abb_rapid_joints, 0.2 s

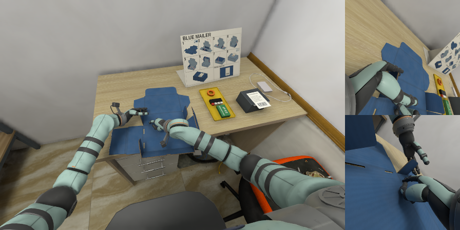R joints 30 21 -43 90 26 -53 40, 505 -36 -5, 18 11 -98, 85 48 21, 0, tips 27 66 80, 27 95 100, 4 34 53. L joints 34 13 -18 68 83 -50 72, 575 14 71, 1 -99 -12, -81 -8 58, 70, tips 13 -1 105, 18 -83 106, 4 -83 105. Torso joints 262. Base. Head -12 47. Camera 122 -17 621, 59 -14 -80, -21 -98 2
T_ROB_R: MoveAbsJ [29.9,21.4,-43.1,89.7,26.3,-53.3,40.4], vmax, fine, tool0;
T_ROB_R: g_MoveTo 0.0;
T_ROB_R: Set_thumb [27.2,65.7,79.7];
T_ROB_R: Set_index [27.0,95.1,100.2];
T_ROB_R: Set_middle [4.4,33.8,53.3];
T_ROB_L: MoveAbsJ [33.8,12.5,-18.3,68.0,82.5,-49.9,71.7], vmax, fine, tool0;
T_ROB_L: g_MoveTo 69.7;
T_ROB_L: Set_thumb [12.6,-0.7,104.8];
T_ROB_L: Set_index [17.7,-82.9,106.2];
T_ROB_L: Set_middle [4.3,-83.1,105.0];
Set_torso [261.6];
Set_base [0.0,0.0,0.0];
Set_head [-12.0,46.9];

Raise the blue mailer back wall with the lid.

T_ROB_R: MoveAbsJ [30.9,20.9,-44.0,87.4,28.2,-55.5,40.0], vmax, fine, tool0;
T_ROB_R: Set_thumb [27.3,65.8,79.5];
T_ROB_R: Set_index [22.7,61.7,105.3];
T_ROB_R: Set_middle [4.4,33.8,53.2];
T_ROB_L: MoveAbsJ [29.4,13.0,-18.1,75.5,79.9,-47.6,72.1], vmax, fine, tool0;
T_ROB_L: g_MoveTo 71.2;
T_ROB_L: Set_thumb [12.7,2.2,104.1];
T_ROB_L: Set_index [17.7,-82.1,104.8];
T_ROB_L: Set_middle [3.6,-80.1,105.4];
Set_torso [260.8];
